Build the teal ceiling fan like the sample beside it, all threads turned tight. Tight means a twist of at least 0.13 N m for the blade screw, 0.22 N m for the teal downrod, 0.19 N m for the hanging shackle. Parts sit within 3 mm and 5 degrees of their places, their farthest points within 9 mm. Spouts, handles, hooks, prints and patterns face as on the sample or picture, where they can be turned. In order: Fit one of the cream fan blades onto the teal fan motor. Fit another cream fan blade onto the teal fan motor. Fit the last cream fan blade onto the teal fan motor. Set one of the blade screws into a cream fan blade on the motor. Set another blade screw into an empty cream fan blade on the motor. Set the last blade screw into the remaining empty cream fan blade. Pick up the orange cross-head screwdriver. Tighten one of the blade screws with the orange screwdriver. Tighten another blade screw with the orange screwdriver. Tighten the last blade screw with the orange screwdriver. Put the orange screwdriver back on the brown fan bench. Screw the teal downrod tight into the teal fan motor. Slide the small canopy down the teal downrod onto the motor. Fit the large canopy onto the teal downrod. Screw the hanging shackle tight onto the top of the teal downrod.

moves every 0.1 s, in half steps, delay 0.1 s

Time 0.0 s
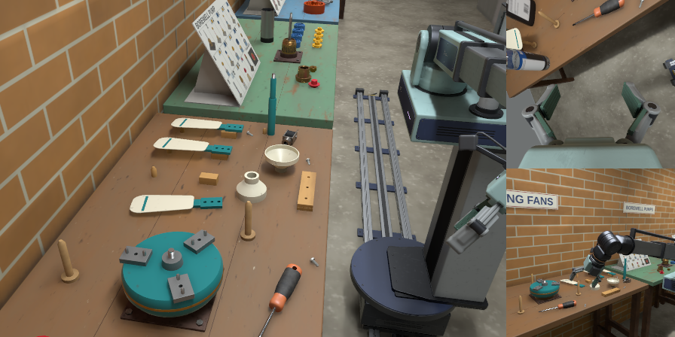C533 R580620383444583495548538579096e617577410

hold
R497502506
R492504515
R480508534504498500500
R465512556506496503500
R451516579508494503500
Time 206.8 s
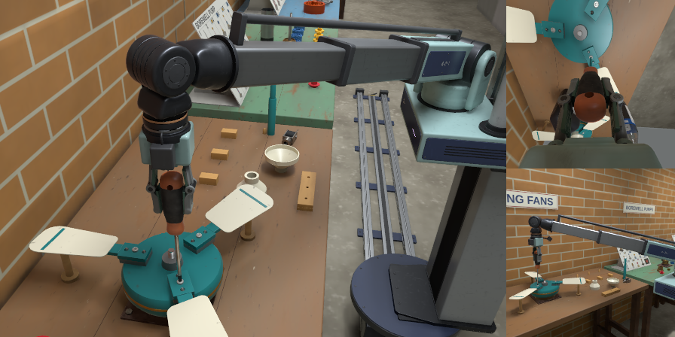C533 R470614396500600500600500498034e488563413

R502502500500534500500
R504502501500568500500
R504502499500588500500
R502502498500584498500
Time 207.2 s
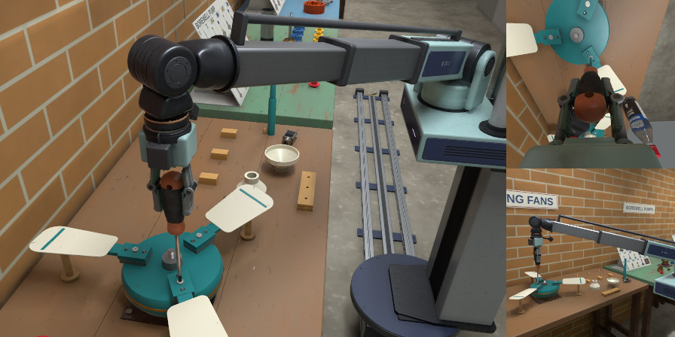C533 R471614396499600500597500475034e489563413

R502502498500560498500
hold
hold
hold
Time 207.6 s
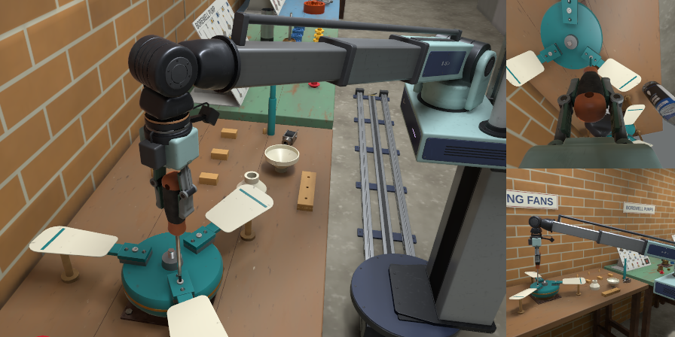C533 R471614396499600500584500446034e489563413

R500502500
hold
R500500500500498498500
R500496500500488498500
R500488500500484498500
R502476500
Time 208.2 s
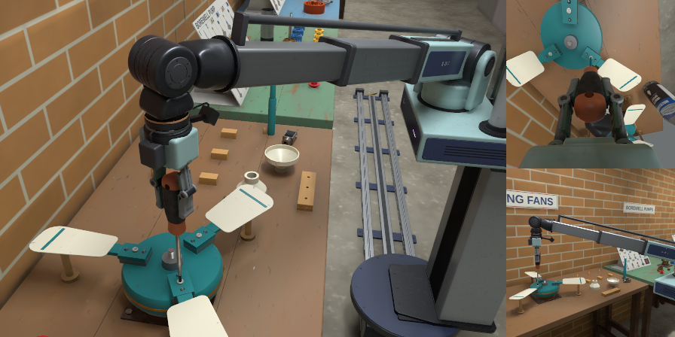C533 R471614396500600500585500447034e489563413

R506466501498494500500
R514462500498498502500
R536466501491498505500
R566472500485498508500
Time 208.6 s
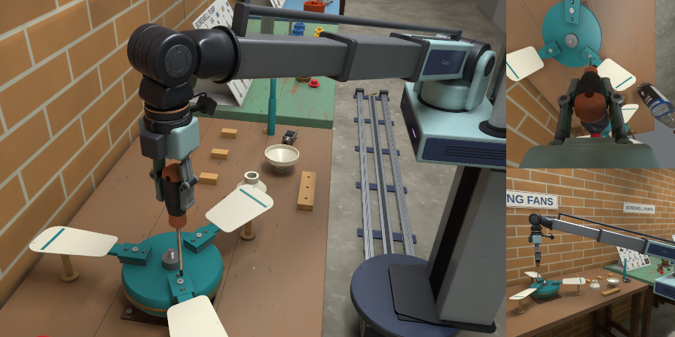C533 R472610396500600499588500452034e489558413

R595488500478496511500
R617504501474496513500
R623528499470496514500
R621548501468496516500
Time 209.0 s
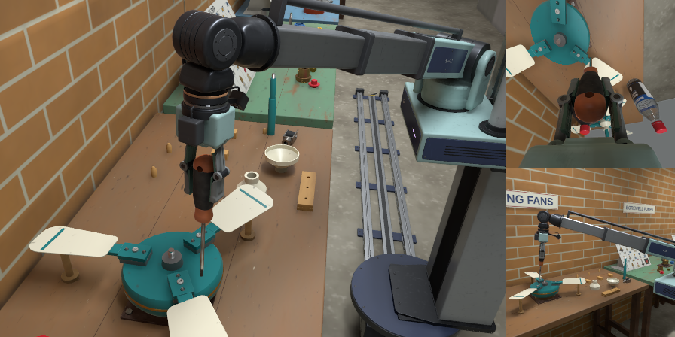C533 R486607395494599489589500454034e506557419

R607572499468496516500
R589592499468496516500
R569608499470496514500
R549618498472496513500
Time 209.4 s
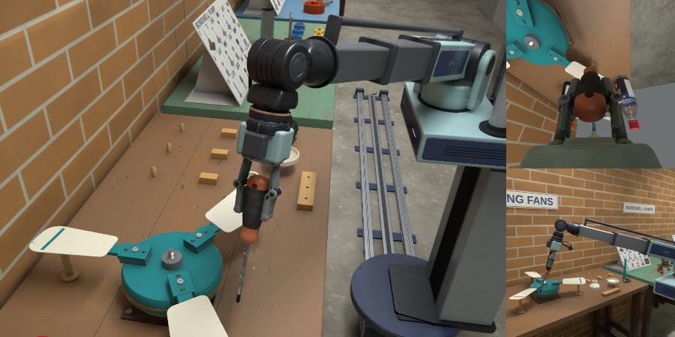C533 R505618395485594470590500456034e529570431

R530618500476496511500
R516612500483498508500
R508590501
R504564501496500501500
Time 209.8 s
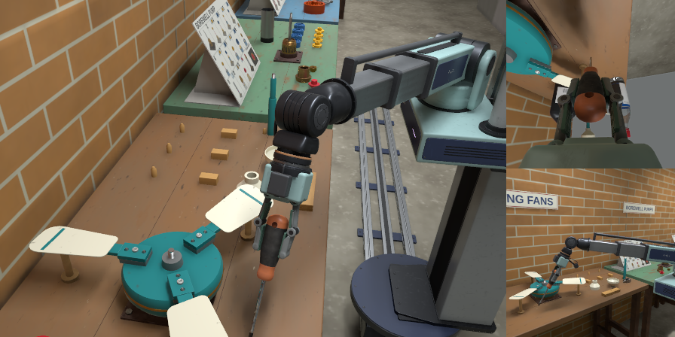C533 R511638395480588456591500458034e539591439

R502538500
R502518500
hold
R500502500
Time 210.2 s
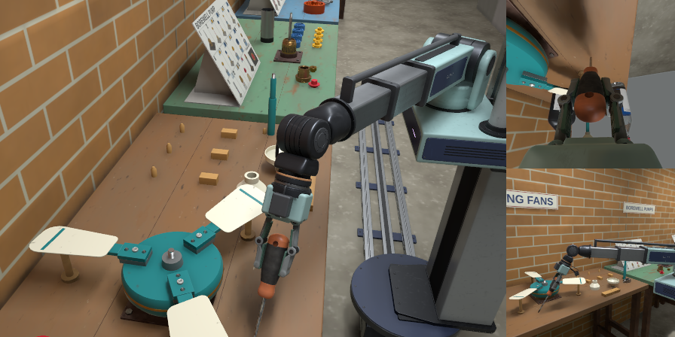C533 R512646395479587455591500458034e540599440

hold
hold
R503506508500500500505
R508512517
R516526530
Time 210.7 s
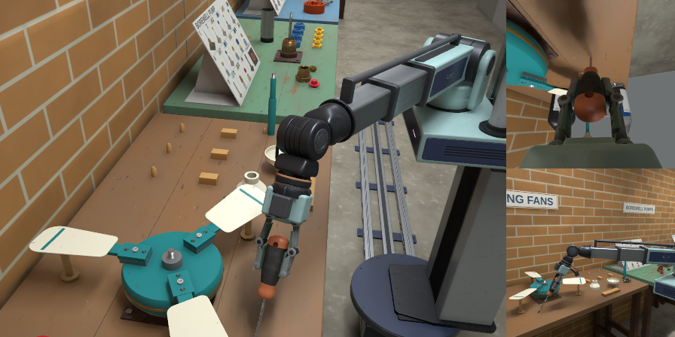C533 R512647395479587454591500458034e540599440

R521538541
R521546545
R521550545
R519554543
